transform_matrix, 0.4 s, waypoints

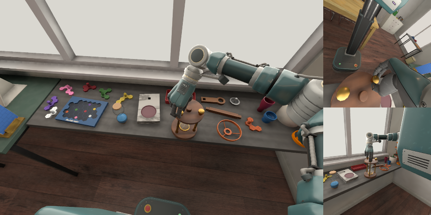R 463 -6 200, 1 0 -100, -87 50 -1, 19, tips 15 29 124, 24 63 125, 7 62 126, -10 43 56, -22 42 51. Base. Camera 128 12 668, 59 11 -80, 18 -98 0
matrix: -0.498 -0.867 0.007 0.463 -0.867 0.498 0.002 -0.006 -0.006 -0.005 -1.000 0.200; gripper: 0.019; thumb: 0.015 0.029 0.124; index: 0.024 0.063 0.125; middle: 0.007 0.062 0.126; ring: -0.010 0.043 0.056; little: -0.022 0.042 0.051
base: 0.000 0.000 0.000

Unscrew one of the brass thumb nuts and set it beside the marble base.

matrix: -0.490 -0.872 0.007 0.463 -0.872 0.490 0.004 -0.007 -0.006 -0.004 -1.000 0.203; gripper: 0.004; thumb: 0.015 0.039 0.121; index: 0.023 0.056 0.124; middle: 0.006 0.057 0.123
